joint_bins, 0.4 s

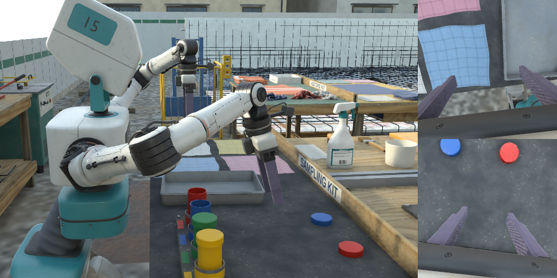R joints 120 52 -99 94 -80 93 -139, 519 -294 150, 25 0 -97, 1 -100 0, 79. L joints 142 58 -102 105 -55 113 -129, 348 293 228, 0 0 -100, 0 -100 0, 128. Torso joints 215. Base. Camera 232 -1326 558, 12 96 -24, 99 -12 0

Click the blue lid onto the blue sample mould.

118 94 124 99 123 112 132 158 128 128 128 128 128 128 128 255 128 128 128 128
